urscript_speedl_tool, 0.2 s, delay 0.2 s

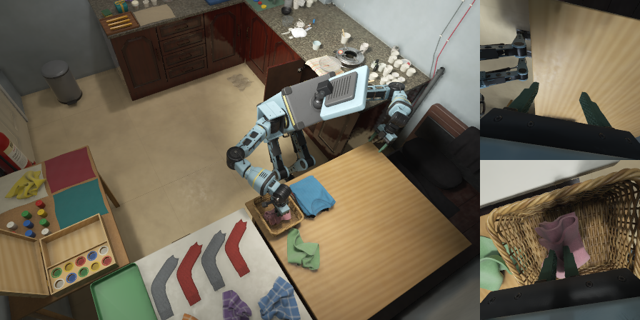R 243 1527 701, 2 100 -3, -47 4 88, 14. L 848 1453 1112, -30 94 -15, 45 0 -89, 79. Base. Camera 2361, 2 83 56, 100 -3 0

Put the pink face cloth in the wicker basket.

speedl(in_tool([-0.002, -0.008, 0.024, 0.00, 0.00, 0.00]), a=5) # right
rq_move(235) # right
speedl(in_tool([0.000, 0.000, 0.000, 0.00, 0.00, 0.00]), a=5) # left
rq_move(71) # left
set_base([0.000, 0.000, 0.00])
